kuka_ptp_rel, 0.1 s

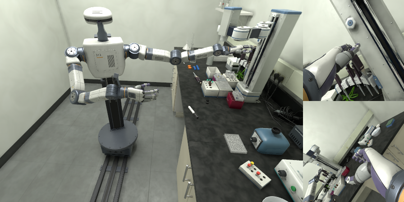R joints 53 -1 -45 78 80 -34 54, 583 231 264, -32 95 0, 95 32 0, 68, tips 15 6 124, 21 88 126, 4 88 125, -12 89 121, -28 91 108. L joints 51 72 15 32 -2 -23 30, 370 1034 301, 28 72 -64, -11 -64 -76, 31, tips 69 -87 87, 32 -128 110, 5 -138 116, -20 -129 111, -45 -109 96. Torso joints 712. Base. Camera 1298 22 705, -78 23 -58, 27 96 1

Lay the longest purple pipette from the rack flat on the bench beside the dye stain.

R: GRIP(67.6)
L: PTP_REL {A1 -4.61, A2 -0.15, A3 4.09, A4 2.32, A5 -0.70, A6 0.37, A7 1.51}
L: GRIP(31.8)
